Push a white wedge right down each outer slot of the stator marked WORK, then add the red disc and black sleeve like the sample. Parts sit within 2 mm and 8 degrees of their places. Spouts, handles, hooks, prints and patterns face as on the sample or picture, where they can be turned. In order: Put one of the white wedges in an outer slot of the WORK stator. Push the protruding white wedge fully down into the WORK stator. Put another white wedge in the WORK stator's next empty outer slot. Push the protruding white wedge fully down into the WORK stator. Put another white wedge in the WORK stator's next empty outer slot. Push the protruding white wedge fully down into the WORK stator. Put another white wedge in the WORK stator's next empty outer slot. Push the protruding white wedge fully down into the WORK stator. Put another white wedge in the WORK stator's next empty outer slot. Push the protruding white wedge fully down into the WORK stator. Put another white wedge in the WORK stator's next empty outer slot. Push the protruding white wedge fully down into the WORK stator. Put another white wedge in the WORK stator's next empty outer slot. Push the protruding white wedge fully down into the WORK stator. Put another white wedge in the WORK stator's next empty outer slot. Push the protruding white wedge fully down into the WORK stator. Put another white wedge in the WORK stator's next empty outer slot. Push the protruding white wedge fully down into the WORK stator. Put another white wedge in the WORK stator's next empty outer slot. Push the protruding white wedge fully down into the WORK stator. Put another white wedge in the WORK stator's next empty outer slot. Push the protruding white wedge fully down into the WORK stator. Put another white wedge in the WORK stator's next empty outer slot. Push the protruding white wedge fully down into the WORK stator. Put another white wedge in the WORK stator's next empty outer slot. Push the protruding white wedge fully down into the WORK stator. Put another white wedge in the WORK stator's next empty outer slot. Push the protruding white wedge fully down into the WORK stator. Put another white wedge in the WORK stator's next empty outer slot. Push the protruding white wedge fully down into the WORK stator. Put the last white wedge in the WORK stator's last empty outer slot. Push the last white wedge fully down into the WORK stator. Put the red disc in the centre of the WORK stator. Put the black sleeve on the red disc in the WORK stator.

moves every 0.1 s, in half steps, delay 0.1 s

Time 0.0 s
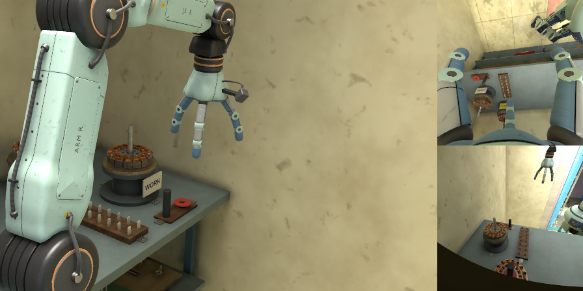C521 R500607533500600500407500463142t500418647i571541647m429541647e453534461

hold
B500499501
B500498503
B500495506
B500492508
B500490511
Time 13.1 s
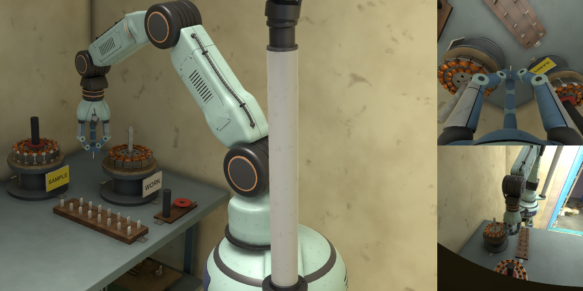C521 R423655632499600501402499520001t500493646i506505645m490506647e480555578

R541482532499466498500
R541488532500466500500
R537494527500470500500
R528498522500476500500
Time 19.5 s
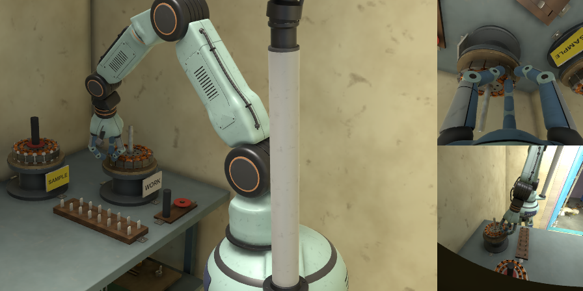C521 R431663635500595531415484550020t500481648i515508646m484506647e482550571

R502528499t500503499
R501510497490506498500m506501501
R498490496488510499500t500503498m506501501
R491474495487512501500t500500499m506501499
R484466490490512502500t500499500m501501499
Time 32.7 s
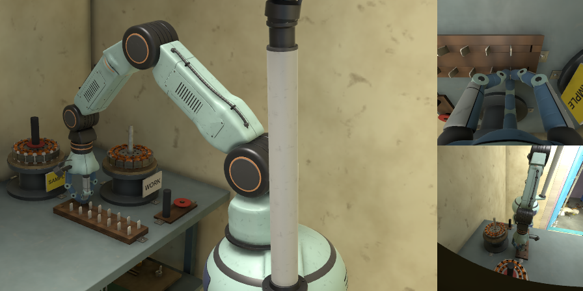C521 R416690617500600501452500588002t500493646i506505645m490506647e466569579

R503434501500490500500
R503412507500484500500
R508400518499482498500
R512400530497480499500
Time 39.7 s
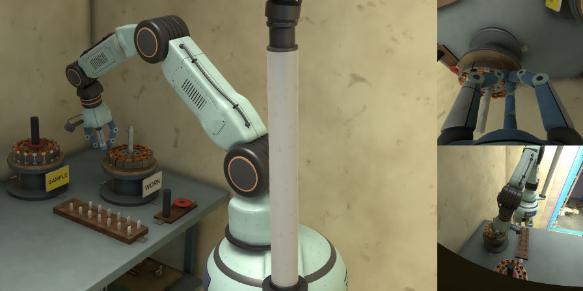C521 R426662648519596519472487595000t500491643i504502640m492504641e472565583

R481486445492492506500i511507506
R472508420490490507500
R470528417491488509500
R482526447
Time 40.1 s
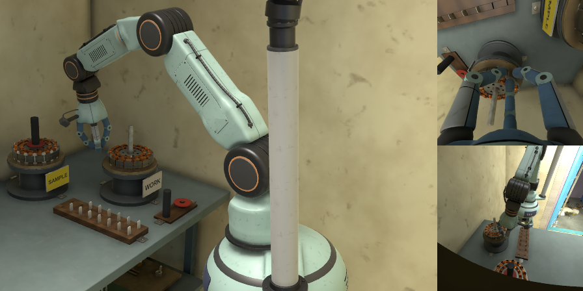C521 R421658636512598514467490594015t500484646i513508646m486508646e474560578

Rt500499500
hold
R500500500
R496510486498498501500
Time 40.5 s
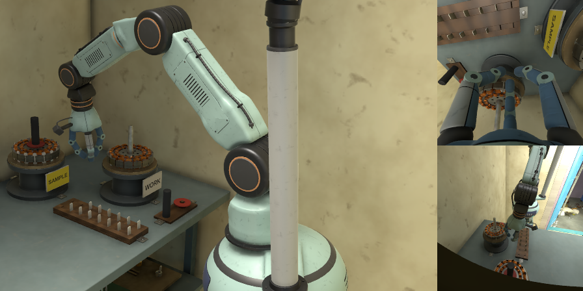C521 R419662630510599513464492593018t500483647i515509646m485508646e473559575

R490524469497496503500
R484542450494492505500
R476556434490490507500
R473566429488488508500
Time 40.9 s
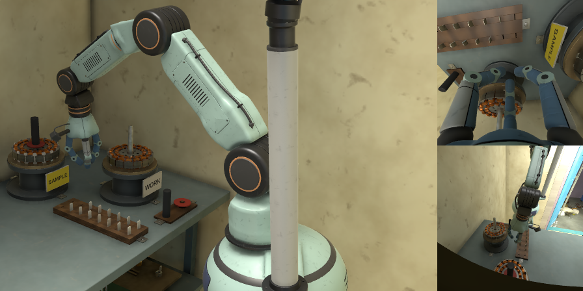C521 R417667623507599510461493592018t500483647i515509646m485508646e472559574

R477570431488488508500
R484570450489490505500
R491568476491492504500
R498558490494494505500
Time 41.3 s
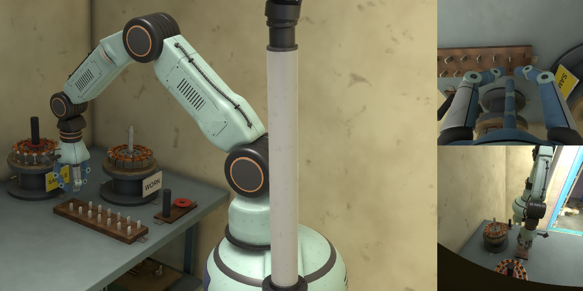C521 R411681609502600503454498589018t500483647i515509646m485508646e466564572

R501542497
R500522500
hold
hold
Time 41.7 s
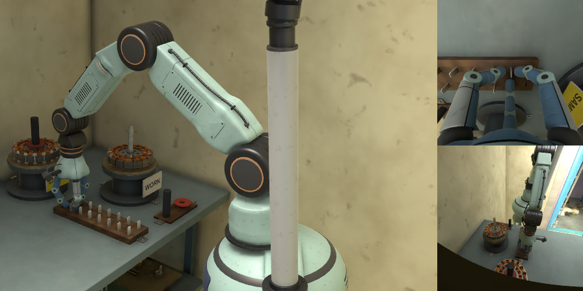C521 R411691608500600500452500587018t500483647i515509646m485508646e463569574

hold
Rt500504500i497498500m503499500
Rt500505501i495497499m504498500
Rt500506501i495497499
Rt500507499i494496498m503498500
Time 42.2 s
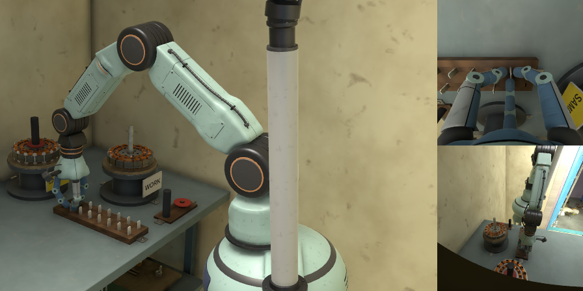C521 R411691608500600500452500587012t500486647i512507646m488507646e463569574

Rt500507498i494496498
Ri494496498
Rt500504499i494496498
Rt500506498i494496497
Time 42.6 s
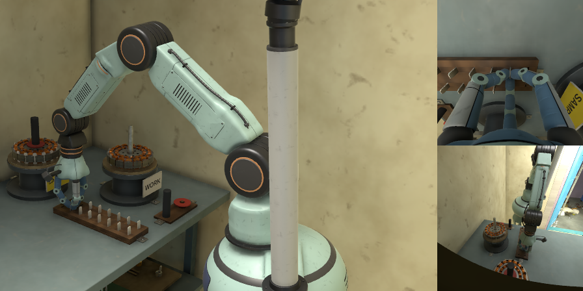C521 R411691608500600500452500587003t500492646i507505645m490506646e463569574

Rt500508497i493495496
Rt500509496i493494495
Ri493492494
Ri494491494
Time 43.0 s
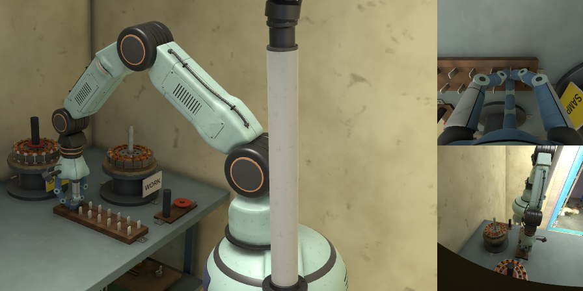C521 R411691608500600500452500587002t500493646i506505645m490506646e463569574

R500498500
R500482500
R501460502
R503434505
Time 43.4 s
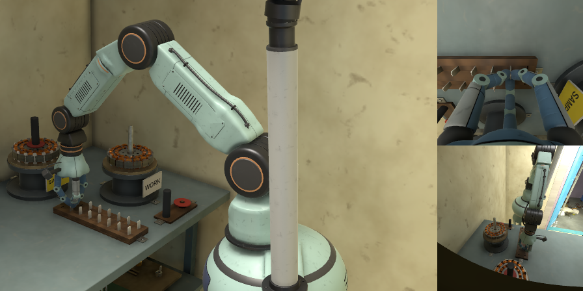C521 R411688608500600500452500587001t500494646i506505645m490506646e464568574

R504414514
R512410536
R520420557
R523432573499498498500
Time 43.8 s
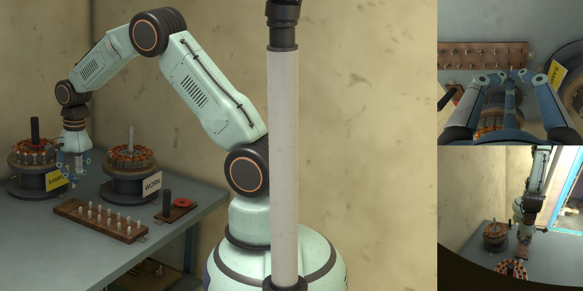C521 R413671613499600500452500587001t500494646i506505645m490506646e470560572

R525442583
R528448589
R531456589
R532468593
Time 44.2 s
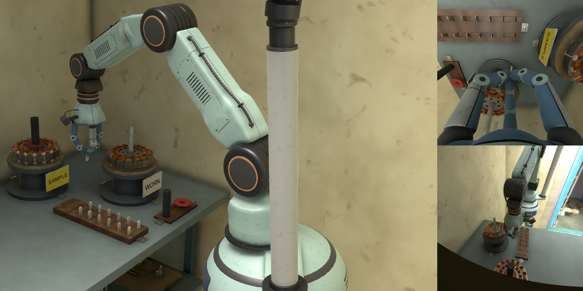C521 R419658631500600500451500587001t500494646i506505645m490506646e476558578

R534480597
R541494589500498500500
R546504576
R544508552
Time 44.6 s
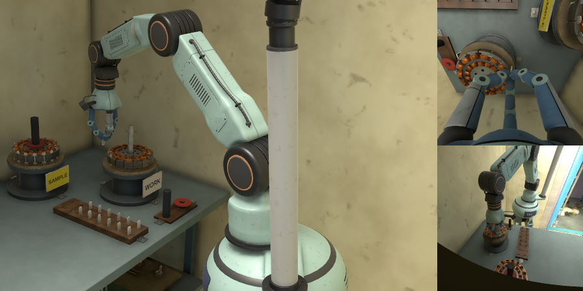C521 R429655653500600499450501587001t500494646i506505644m490506646e480564590

R536508525
R521506508
R504502500502500499500
hold
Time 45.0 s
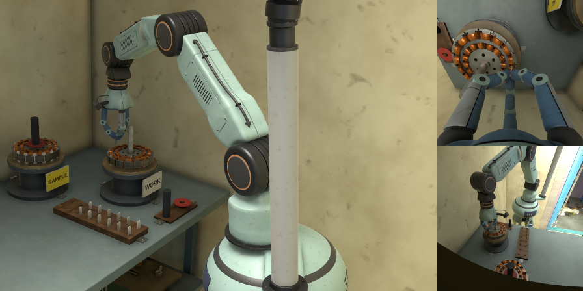C521 R434656657500600499450500587001t500494646i506505644m490506646e482563592

hold
R495500503499500494500
R491502504499500487500
R489506505499500487500
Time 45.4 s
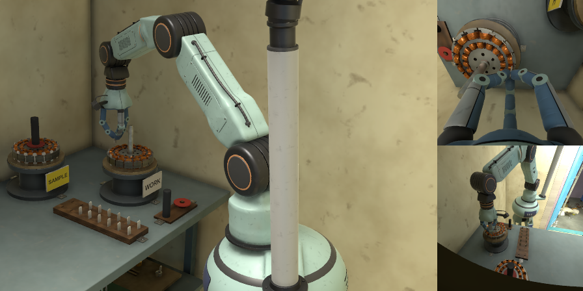C521 R433656657503600500450502587001t500494646i506505644m490506646e481564592

R491508504498500492500
R496510502
R501510497499500498500
R502510499
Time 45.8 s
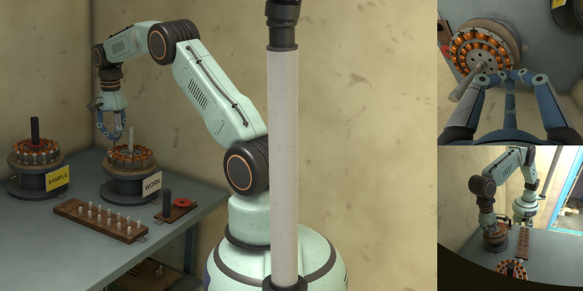C521 R432658658509600499450506587001t500494646i506505644m490506646e478569594

R502512499
R500514500
R498514501
R496518502
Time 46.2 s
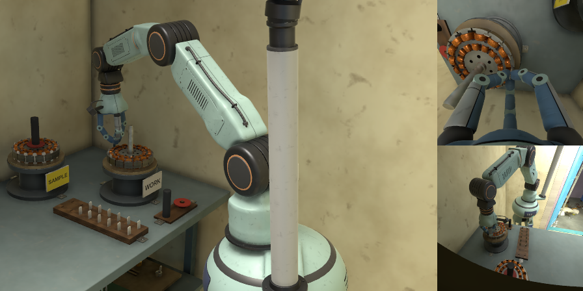C521 R432660658509600499450506587001t500494646i506505644m490506646e478570595

R498520501
R498514501
R498508501t500500499i496495498
Ri497494499
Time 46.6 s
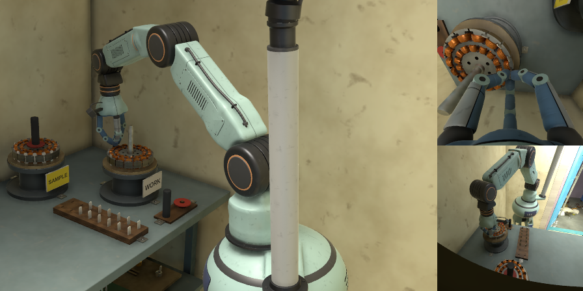C521 R432661658509600499450506587001t500494646i506505644m490506646e477571595

R500506500t500501498i498494500
Rt500503498i498493500
Rt500505497i498492498
Rt500505498i497495498
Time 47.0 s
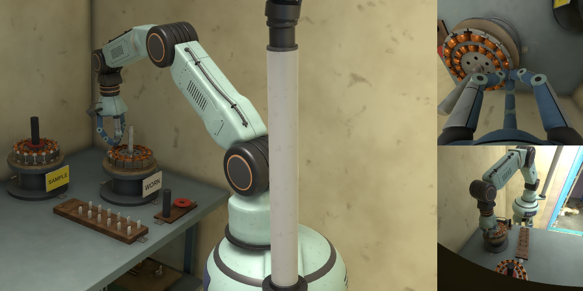C521 R431661658509600499450506587002t500491646i506504645m490506646e477571595

R500504500500502500500t500502499i499498499
R500500500502506499500t500499500i501501500m499501500
R500492500506518495500t500496500i503502500m497502500
R497484499510530493500t500495500i504503500m495503500
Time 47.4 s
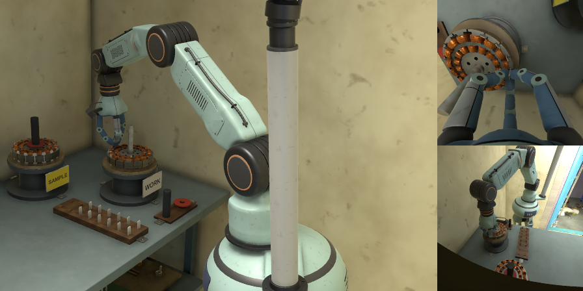C521 R432661658509600499453505588004t500490646i507505646m490506646e477571595

R494478496512534492500t500492500i508504500
R491478495514536491500t500494500i507503501
R488482492514536491500t500497500
R485488492513534494500
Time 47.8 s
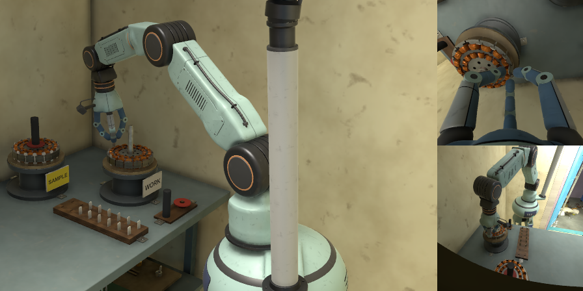C521 R430657657516599505478498598018t500483646i513508646m485509646e476570592

R485496492513534494500
R488500492512534492500
R491504495512532492500
R495506498508526494500
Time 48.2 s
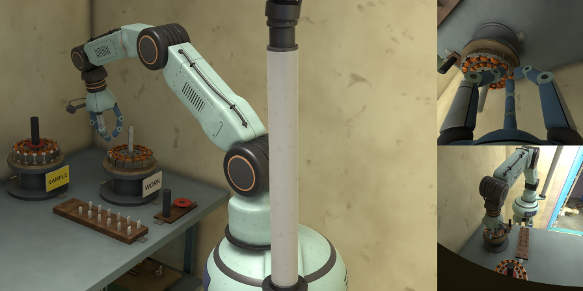C521 R428656656523597509504490599018t500483646i514508646m485509646e472572591

R497508499505514497500
R500512500502504499500
R502514499
R500516500
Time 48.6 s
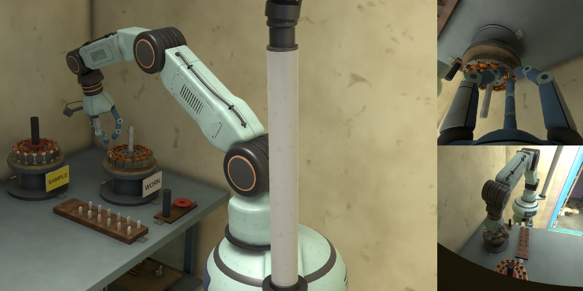C521 R427657655526596510512486598018t500483646i514508646m485509646e470574591

R500520500
R500526500
R500530500m500500502
R500530500
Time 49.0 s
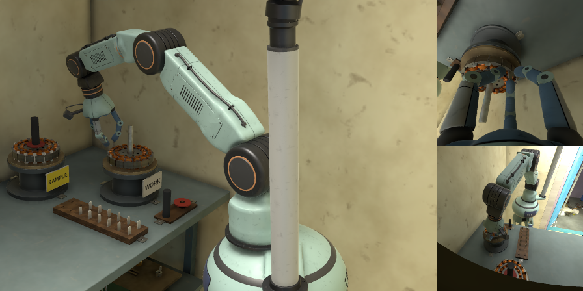C521 R427660655526596511512486598018t500483646i514508646m485509645e470575591

R500528500
R500528500m499499502
R500528500
R500530500
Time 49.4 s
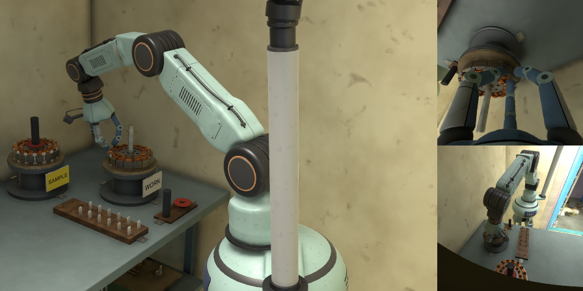C521 R427663656526596511512485598018t500483646i514508646m485509646e469576591

Rm499500503
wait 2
Rm499500504
hold
R500516500497498503500
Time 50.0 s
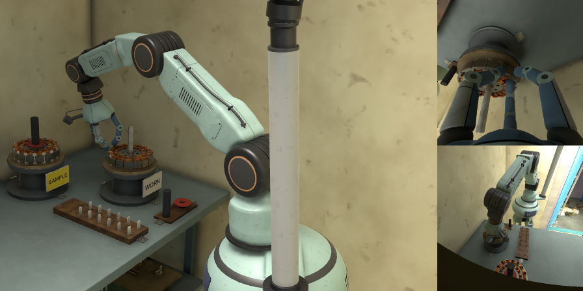C521 R427663656527596512512485598018t500483646i514508646m485509645e469577591

R498492501495494504500m499500504
R497458497494488507500m499500504
R494418492495484509500m500500501
R493396479495482509500m501500498
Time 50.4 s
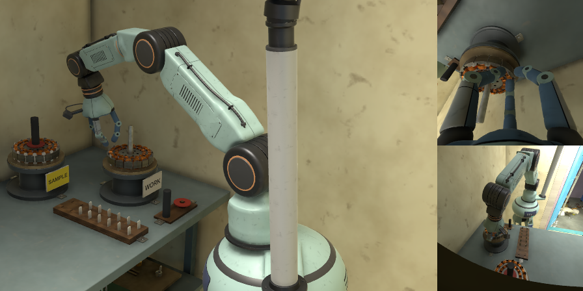C521 R426654655522597511505488599019t500483646i514508646m484509650e472571589

R490396469495482509500
R492412453496482506500
R493432433496482506500m500500499
R495464414494482507500
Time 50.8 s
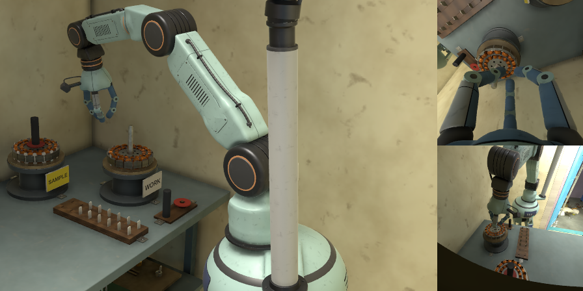C521 R424635644515598511492490599018t500483646i514508646m485509647e477558580

R498500406494482505500
R500540414494482505500
R500570429494482505500
R502588446494482505500
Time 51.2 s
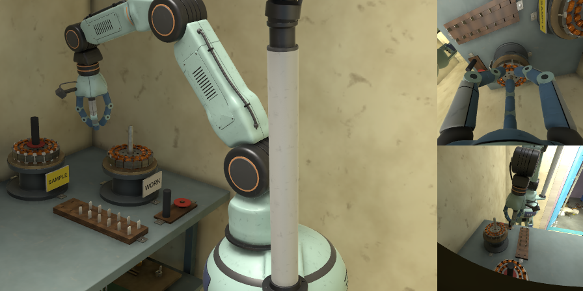C521 R424639627510599509480493598018t500483646i515508646m485509647e481550571

R501600460494482505500
R500602467494482507500
R500602467494482505500
R502602466492482506500
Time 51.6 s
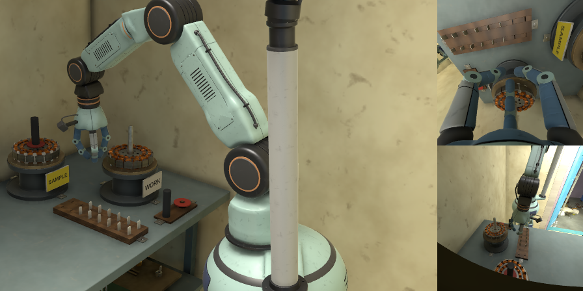C521 R424661618505600506467496594018t500483646i515508646m485509647e479551570

R502602471492482506500
R501596478494484505500
R500584487495486504500
R502566495497490503500
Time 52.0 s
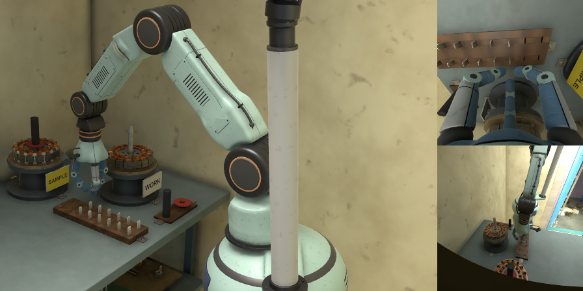C521 R424682612501600501455500589018t500483646i515508646m485509647e473558574

R502546499
R500528500
hold
hold
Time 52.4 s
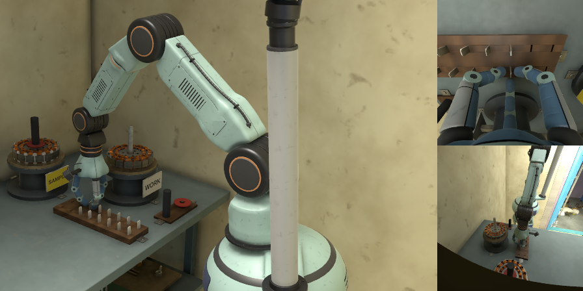C521 R424691612500600500452500588018t500483646i515508646m485509647e469564577

hold
hold
Rt500505501i495497499m504498500
hold
Rt500506501i495497499m504498500
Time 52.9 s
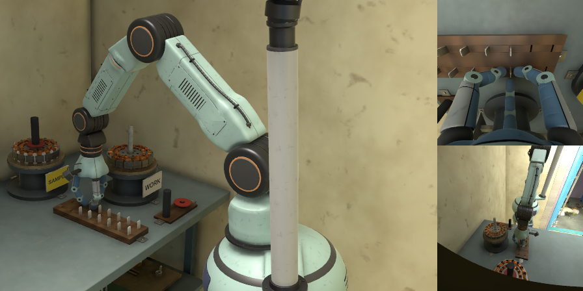C521 R424691612500600500452500588015t500485647i513507646m486508647e469564577

Rt500508499i494497499
Ri494497498
Ri494496498m501499500
Rt500504498i494495497
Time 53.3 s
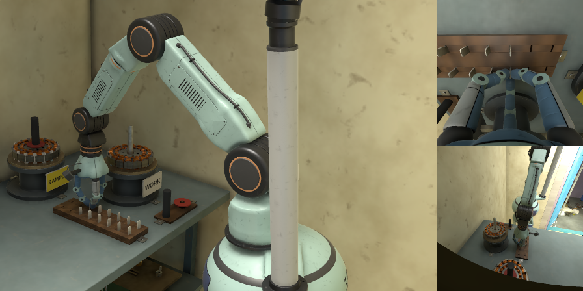C521 R424691612500600500452500588004t500492647i507505645m489506647e469564577

Rt500505497
Rt500507496i494494496
Rt500507495i493493495
Rt500508495i493491495
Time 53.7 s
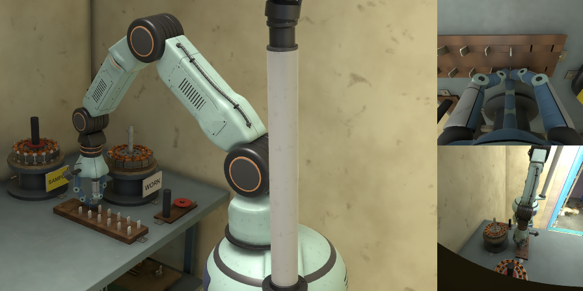C521 R424691612500600500452500588002t500493646i506505645m490506647e469564577

Ri494491494
R500498500
R500482500
R501460502
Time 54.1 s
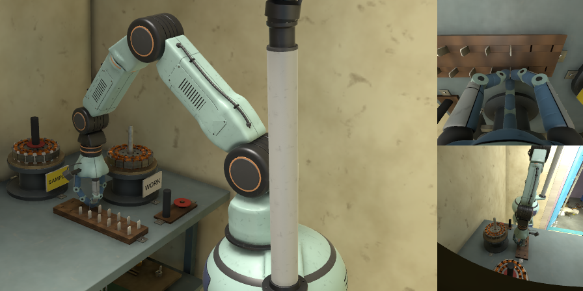C521 R424689612500600500452500588002t500493646i506504644m490506647e469563576

R500434504500506500500
R501414511500512500500
R502408528500514500500
R504412547500516500500
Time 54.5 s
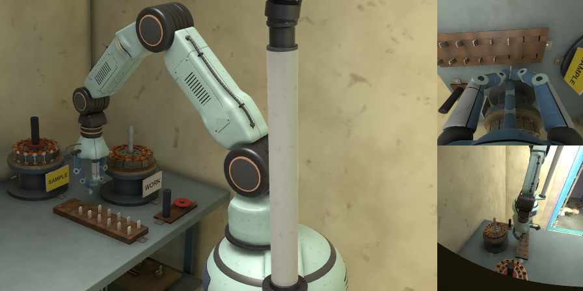C521 R424675614500600500457500590002t500493646i506504644m490506647e474557573

R506422565499516498500
R508434578499516498500
R509448591500516500500
R509462595500516500500
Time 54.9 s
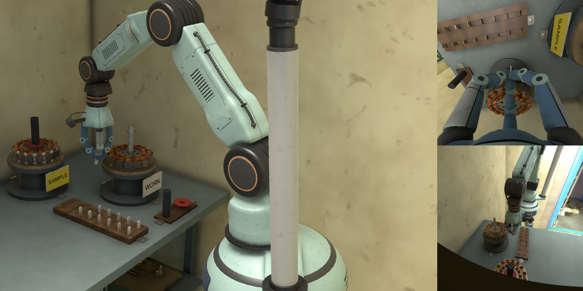C521 R425659629500600500469500595002t500493646i506504644m490506647e480554576

R511478601500516500500
R517494602500516500500
R532502593500514500500
R544506576502512499500
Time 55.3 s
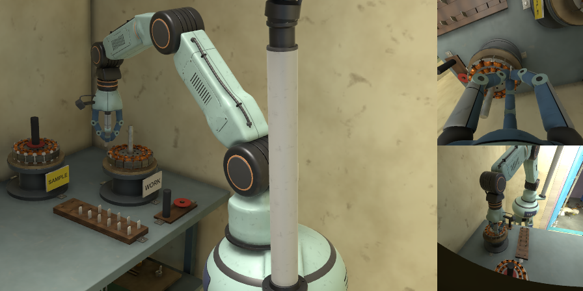C521 R429655651500600499480501598002t500493646i506504644m490506647e480561587

R543506550502510499500
R532504527502508499500
R518502511
hold
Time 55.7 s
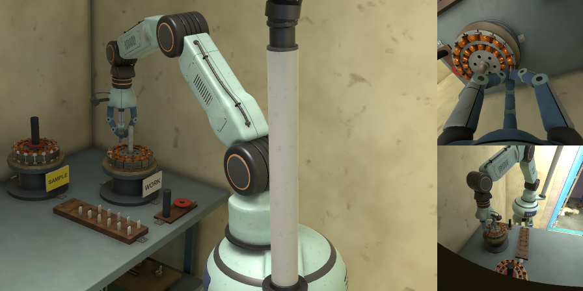C521 R437656661501600500487500599002t500493646i506504644m490506647e483564594

hold
hold
R500500500
hold
R497500503499500498500
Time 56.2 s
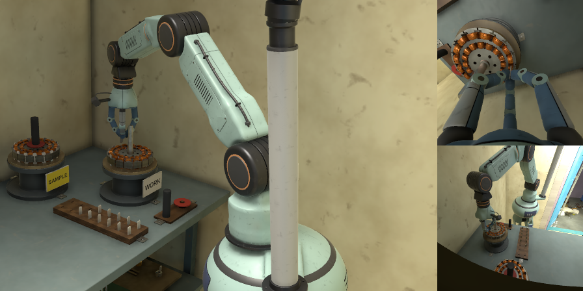C521 R437656661501600500487500599002t500493646i506504644m490506647e484564594

R492502506499500494500
R490506507499500494500
R493508508
R499510503
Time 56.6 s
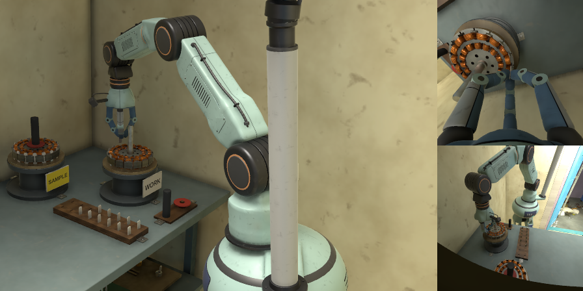C521 R436656662504600499487501599002t500493646i506504644m490506647e482567595

R502510499
R501510497
R502512499
R501514502
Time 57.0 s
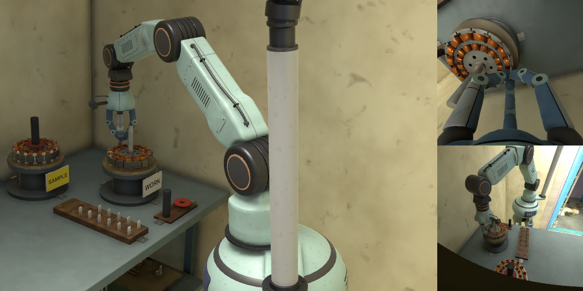C521 R436659662504600500487501599002t500493646i506504644m490506647e481568596

R499516503
R498518501
R498520501
R499514503499500498500t500501501i496496499
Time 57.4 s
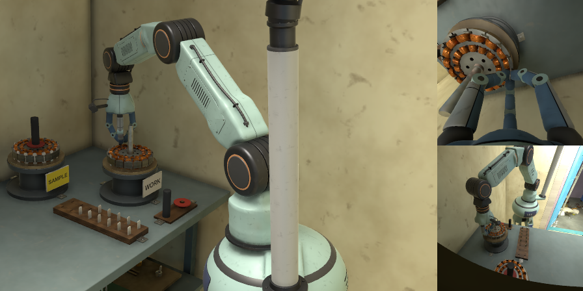C521 R436661662504600500487501599001t500493645i505504643m490506647e481569596

R499506503t500501501i497495500
Rt500503501
Rt500505499
Rt500506498
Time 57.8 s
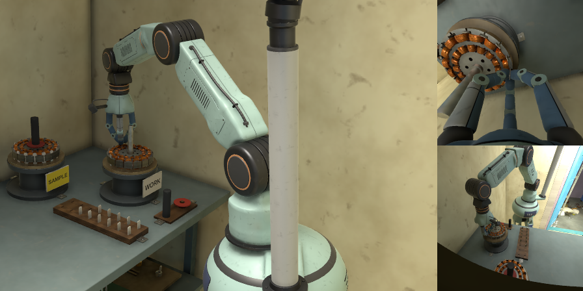C521 R436661662504600499487501599002t500492647i505504645m490506647e481569597

Rt500507497i497495499
Rt500501499i498496499
R498506501500502500500i499499500
R498502501501508497500t500499500i501500499m499501500
R498494501504518494500t500497500i503501499m497502500
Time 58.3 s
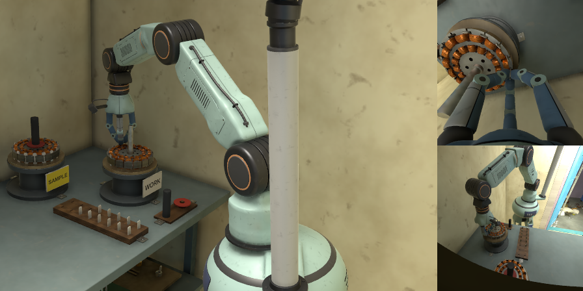C521 R436661662504600499488501599002t500492647i506505646m490506647e481569597

R496486500506530489500t500495500i505502499m495503500
R493478499506534489500t500489499i509504500m495503500
R490478498506536489500t500490499i507503501m497502500
R486484498505536487500t500494499
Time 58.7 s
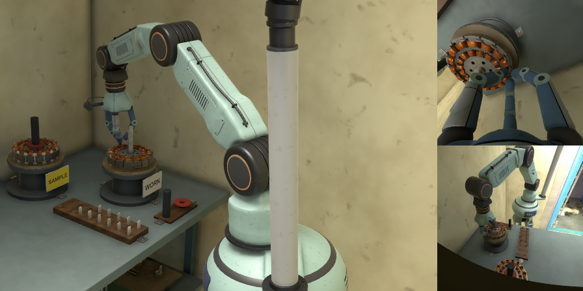C521 R435658662511599501507498600012t500487647i510507645m486508647e479571596

R484490499507534486500t500499500
R481494498507536486500t500502500i501500501
R484500499506534489500
R491506500506530489500
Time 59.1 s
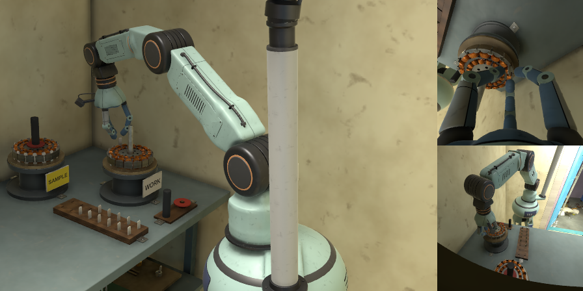C521 R432655662521598501533492594020t500481646i515509646m485509647e474577597

R493506499505526491500
R497508499502516495500
R500512500
R501514502
